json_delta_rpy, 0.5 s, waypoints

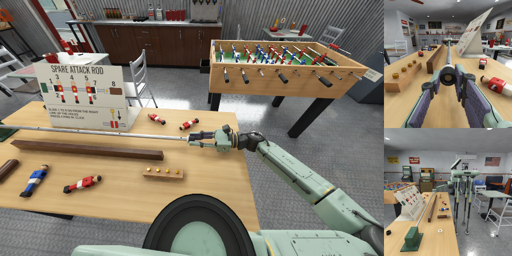R 564 33 60, -3 100 -6, 100 3 0, 26. Base. Camera 235 8 493, 67 7 -74, 10 -99 0

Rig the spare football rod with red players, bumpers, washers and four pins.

{"arm": {"position": {"x": -0.3, "y": 13.6, "z": 2.1}, "rotation": {"roll": 0.0, "pitch": 0.0, "yaw": 0.5}, "grip": 0.34}}
